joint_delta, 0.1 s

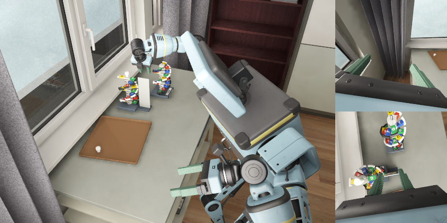R joints 82 108 -51 97 -101 103 118, 261 -716 277, -26 -33 -91, -78 62 0, 41. L joints 87 61 -11 139 -109 79 15, 467 247 474, 84 -42 -33, -52 -78 -34, 110. Torso joints 376. Base. Camera 699 741 1140, -29 -74 -61, -93 37 0

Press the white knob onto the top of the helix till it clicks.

R479430556497498537547500 B500500500
